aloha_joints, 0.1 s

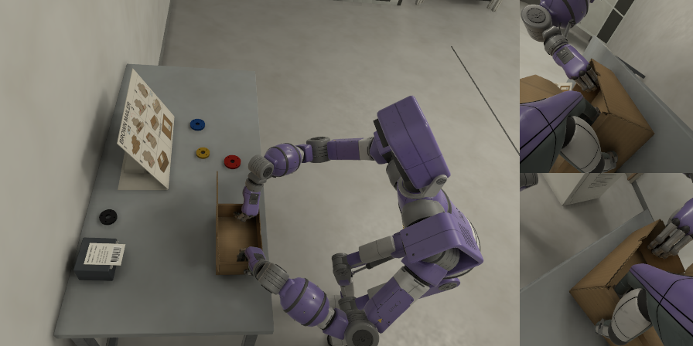R joints 78 31 -44 88 62 -79 -70, 588 -133 811, 40 -22 -89, -12 95 -29, 3, tips 16 36 124, 21 56 126, 3 53 125, -12 50 121. L joints 68 32 -34 93 71 -67 -64, 575 96 824, 38 -8 -92, -4 99 -10, 18, tips 15 -33 122, 21 -64 124, 4 -67 124, -12 -65 121. Torso joints 374. Base. Camera 684 690 2054, -11 -63 -77, -99 4 11
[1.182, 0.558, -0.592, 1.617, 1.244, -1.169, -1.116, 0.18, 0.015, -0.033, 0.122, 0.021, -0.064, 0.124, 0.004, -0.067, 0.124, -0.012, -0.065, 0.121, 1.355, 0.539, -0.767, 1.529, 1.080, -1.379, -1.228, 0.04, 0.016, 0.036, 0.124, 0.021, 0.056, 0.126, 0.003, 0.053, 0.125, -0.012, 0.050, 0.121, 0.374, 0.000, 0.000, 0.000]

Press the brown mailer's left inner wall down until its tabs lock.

[1.147, 0.561, -0.552, 1.594, 1.317, -1.136, -1.173, 0.00, 0.016, -0.042, 0.120, 0.021, -0.059, 0.123, 0.004, -0.064, 0.123, -0.012, -0.064, 0.121, 1.356, 0.539, -0.770, 1.533, 1.072, -1.379, -1.222, 0.00, 0.019, 0.075, 0.102, 0.019, 0.029, 0.112, 0.005, 0.042, 0.118, -0.011, 0.045, 0.119, 0.374, 0.000, 0.000, 0.000]
